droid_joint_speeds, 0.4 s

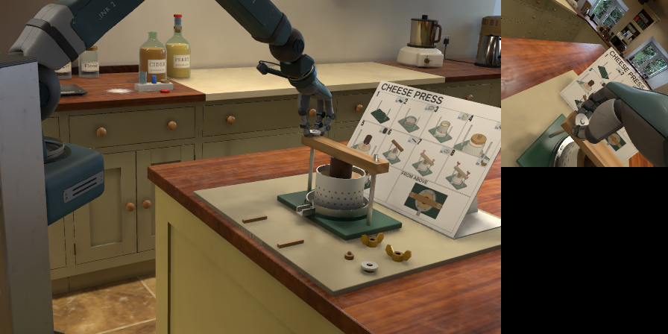R joints 32 42 84 16 -1, 648 -345 188, 1 -2 -100, 86 -52 2, 23, tips 15 26 124, 21 63 125, 4 65 125. Torso joints 780. Base. Camera -727 -639 530, 91 29 -30, 32 -95 4

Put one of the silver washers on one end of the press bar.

[0.00, -0.02, 0.00, 0.01, 0.00, 0.66, -0.003, -0.037, 0.007, 0.001, 0.029, 0.004, -0.001, 0.028, 0.005, 0.000, 0.000, 0.000, 0.000]
